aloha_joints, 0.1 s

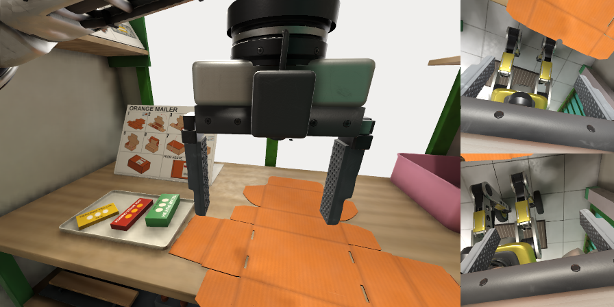R joints 102 61 -40 144 -33 115 -80, 168 -224 168, 0 0 -100, 0 -100 0, 110. L joints 130 13 -80 97 -48 101 -88, 280 -8 243, 0 0 -100, 0 -100 0, 110. Torso joints 257. Base. Head 6 21. Camera 133 9 349, 93 10 -36, 10 -99 0
[2.267, 0.235, -1.398, 1.699, -0.840, 1.768, -1.538, 1.00, 1.781, 1.058, -0.702, 2.510, -0.577, 2.012, -1.397, 1.00, 0.257, 0.000, 0.000, 0.000, 0.104, 0.366]

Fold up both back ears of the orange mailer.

[2.267, 0.237, -1.397, 1.701, -0.840, 1.767, -1.537, 1.00, 1.783, 1.056, -0.704, 2.510, -0.576, 2.012, -1.394, 1.00, 0.257, 0.007, 0.000, -0.079, 0.104, 0.366]
